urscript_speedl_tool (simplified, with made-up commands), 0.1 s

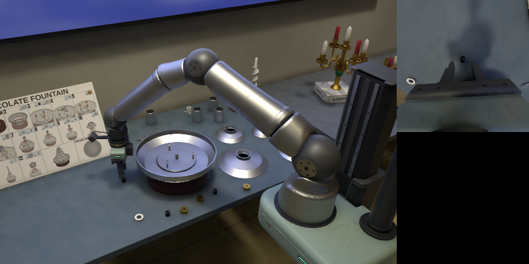R -266 824 1012, -1 100 0, -7 0 100, 40. Base. Camera 874, 0 54 84, 100 -1 0

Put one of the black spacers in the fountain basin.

speedl(in_tool([0.000, 0.000, 0.060, 0.00, 0.00, 0.00]), a=5)
rq_move(162)
set_base([0.000, 0.000, 0.00])
